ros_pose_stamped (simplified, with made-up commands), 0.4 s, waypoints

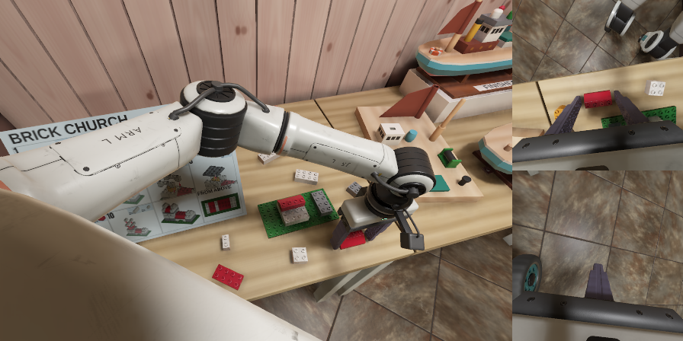R 73 -423 333, 19 -27 -94, -5 -96 26, 0. L 436 -81 759, 0 0 -100, -62 78 0, 80. Base. Head 25 52. Camera 138 32 1305, 56 26 -79, 42 -91 0
right_pose: {position: {x: 0.0727, y: -0.4232, z: 0.3329}, orientation: {x: 0.986, y: -0.012, z: 0.098, w: 0.134}}
right_gripper: {position: 0.0000}
left_pose: {position: {x: 0.4361, y: -0.0807, z: 0.7591}, orientation: {x: -0.330, y: 0.944, z: 0.002, w: 0.001}}
left_gripper: {position: 0.0795}
base: {forward: 0.0000, left: 0.0000, turn_left: 0.000}
head: {pan: 0.437, tilt: 0.907}

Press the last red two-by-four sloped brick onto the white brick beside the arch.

right_pose: {position: {x: 0.0728, y: -0.4232, z: 0.3329}, orientation: {x: 0.986, y: -0.012, z: 0.099, w: 0.134}}
left_pose: {position: {x: 0.4361, y: -0.0808, z: 0.7570}, orientation: {x: -0.330, y: 0.944, z: 0.001, w: 0.001}}
left_gripper: {position: 0.0395}
